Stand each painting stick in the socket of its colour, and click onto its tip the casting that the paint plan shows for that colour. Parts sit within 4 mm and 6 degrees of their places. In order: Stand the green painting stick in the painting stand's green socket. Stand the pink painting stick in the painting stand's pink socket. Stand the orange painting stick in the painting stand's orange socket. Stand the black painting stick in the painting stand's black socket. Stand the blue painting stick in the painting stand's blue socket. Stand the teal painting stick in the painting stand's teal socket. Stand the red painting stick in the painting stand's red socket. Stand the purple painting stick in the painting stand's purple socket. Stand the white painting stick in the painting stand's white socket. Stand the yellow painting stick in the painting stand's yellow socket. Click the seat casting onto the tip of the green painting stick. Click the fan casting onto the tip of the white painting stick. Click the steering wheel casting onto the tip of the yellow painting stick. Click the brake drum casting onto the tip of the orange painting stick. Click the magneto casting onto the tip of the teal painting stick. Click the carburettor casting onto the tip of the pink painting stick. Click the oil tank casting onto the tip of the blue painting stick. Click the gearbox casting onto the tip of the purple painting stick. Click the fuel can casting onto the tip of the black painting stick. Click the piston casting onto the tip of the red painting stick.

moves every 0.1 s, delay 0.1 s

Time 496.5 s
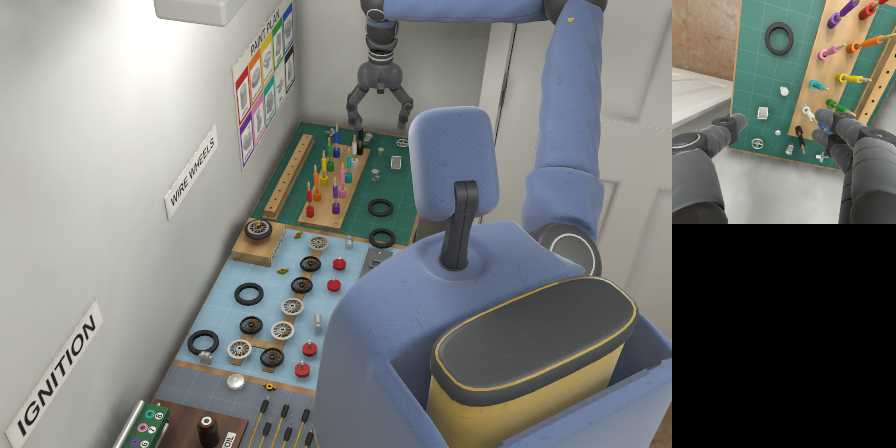C541 R527773660500600500400500508082t500441677i515546676m485546676e616661601

R522540512t500509500i500488484m500488484e512525509
R522541512t500510497i500489489m500489489e511526509
R522541511t500512490i500497494m500497494
R520539510t500512485i500497498m500497498e514536510
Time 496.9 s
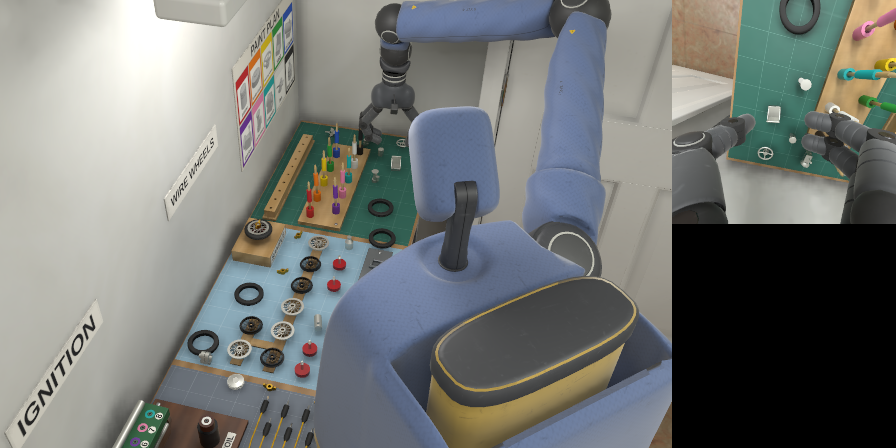C541 R537791666500600499400500508055t500455673i515532661m485532661e621672605

R512532506t500512485i500497499m500498499e510532509
R505525502t500510492i500499500m500499500e503522507
R499512499t500505502i500495499m500495499
Rt500495505i500499500m500499500
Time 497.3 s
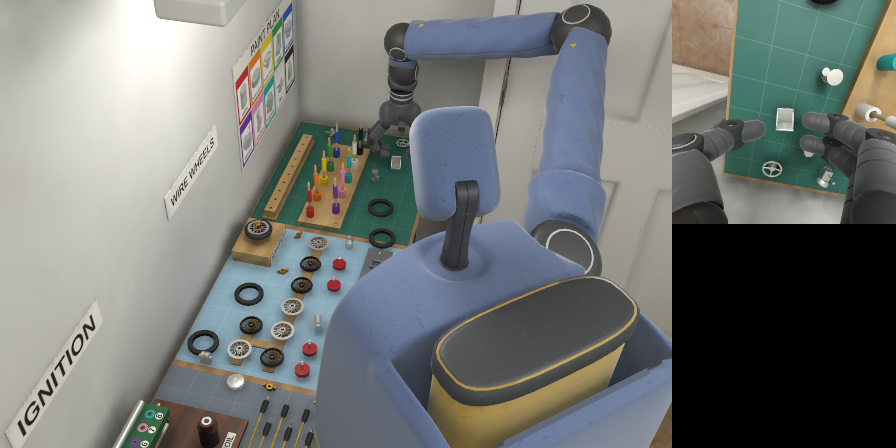C541 R540803668500600500400500508040t500468660i515530660m485530660e624681607

Rt500499498
hold
Rt500504496
Rt500503499
R499504498t500502499i500499500m500499500
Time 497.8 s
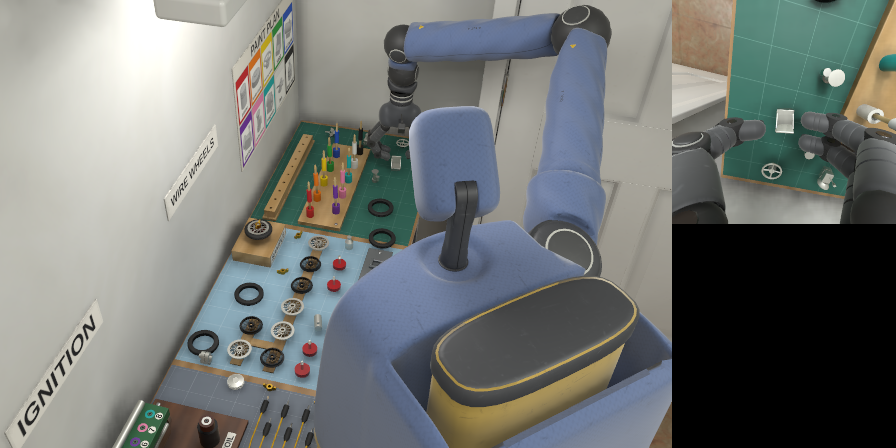C541 R540803668500600500400500508040t500467659i515529660m485530660e624681607

R499513498t500506498i500496499m500496499
R499520498t500502500i500499500m500499500
R499522499t500506499i500496499m500496499
R499517499t500500501i500499500m500499500e499518505
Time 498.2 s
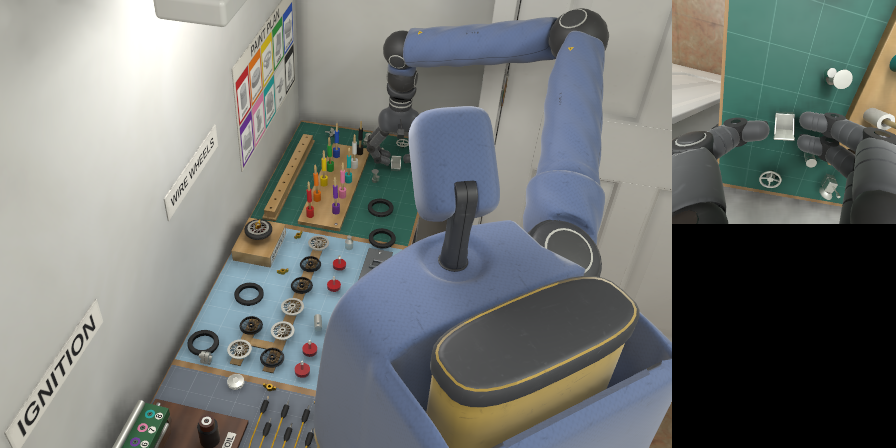C541 R540811668500600500400500508033t500472658i515527659m485527659e623685609

Rt500499501i500501501m500500501
hold
hold
Rt500499500m500501501
